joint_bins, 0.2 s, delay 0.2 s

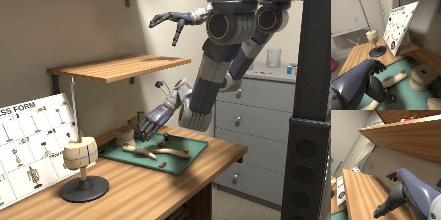R joints 3 37 12 117 57 -94 -19, 484 -98 465, 38 55 -74, 57 49 66, 96, tips 15 -12 123, 21 106 124, 4 106 125, -13 107 122, -28 104 102. L joints -17 26 -41 69 -29 -107 141, 478 64 87, 43 6 -90, -6 -99 -10, 81, tips 15 1 124, 21 -95 125, 4 -95 125, -12 -95 122, -28 -95 107. Torso joints 699. Base. Camera -227 1043 560, 51 -81 -30, -85 -52 -3

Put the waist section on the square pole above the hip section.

128 128 128 128 128 128 128 255 128 128 128 128 128 128 128 128 128 128 128 128 128 128 128 120 151 137 93 137 143 134 215 128 128 128 128 128 128 128 128 128 128 128 128 128 128 128 128 128 128 128
